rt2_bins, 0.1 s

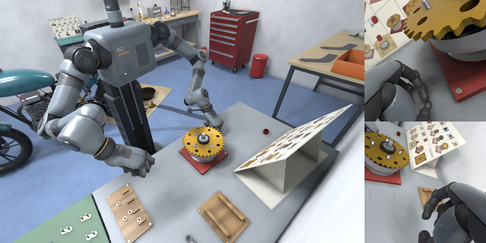R 521 -352 189, 0 0 -100, 77 64 0, 8, tips 18 29 108, 25 63 109, 6 44 75, -13 41 67. L 533 103 -1, 0 0 -100, -100 7 0, 2, tips 17 -32 107, 25 -57 109, 6 -44 71, -13 -40 63. Base. Camera 851 -485 668, -51 56 -66, 77 63 -6

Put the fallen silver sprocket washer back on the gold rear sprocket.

0 128 128 128 128 128 128 233 128 128 128 128 128 128 128 128 128 128 128 128 128 128 129 128 128 128 255 128 128 128 128 128 128 128 128 127 128 128 127 128 128 128
